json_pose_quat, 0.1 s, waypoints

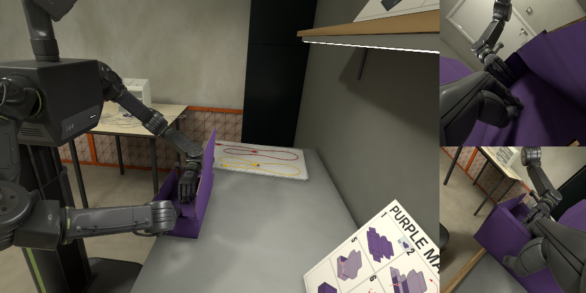R 436 -138 847, -3 20 -98, -13 97 21, 4, tips 14 32 103, 19 49 105, 4 48 104, -10 47 101, -23 52 91. L 442 23 832, -1 -48 -88, 5 88 -48, 0, tips 11 -41 99, 20 -40 105, 2 -42 104, -10 -42 102, -23 -44 92. Base. Camera 655 -719 1392, -10 91 -40, 99 12 3
{"right": {"position": [0.436, -0.138, 0.847], "rotation": [0.007, 0.066, -0.993, -0.103], "gripper": 0.004, "thumb": [0.014, 0.032, 0.103], "index": [0.019, 0.049, 0.105], "middle": [0.004, 0.048, 0.104], "ring": [-0.010, 0.047, 0.101], "little": [-0.023, 0.052, 0.091]}, "left": {"position": [0.442, 0.023, 0.832], "rotation": [0.000, -0.024, -0.968, 0.249], "gripper": 0.000, "thumb": [0.011, -0.041, 0.099], "index": [0.020, -0.040, 0.105], "middle": [0.002, -0.042, 0.104], "ring": [-0.010, -0.042, 0.102], "little": [-0.023, -0.044, 0.092]}, "base": [0.000, 0.000, 0.000]}

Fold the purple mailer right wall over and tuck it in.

{"right": {"position": [0.434, -0.137, 0.844], "rotation": [0.010, 0.066, -0.992, -0.103], "gripper": 0.000, "thumb": [0.015, 0.059, 0.089], "index": [0.017, 0.034, 0.098], "middle": [0.003, 0.042, 0.101], "ring": [-0.010, 0.046, 0.101]}, "left": {"position": [0.437, 0.022, 0.822], "rotation": [0.007, -0.025, -0.969, 0.245], "thumb": [0.007, -0.039, 0.100], "index": [0.020, -0.039, 0.105], "middle": [0.003, -0.041, 0.105]}}
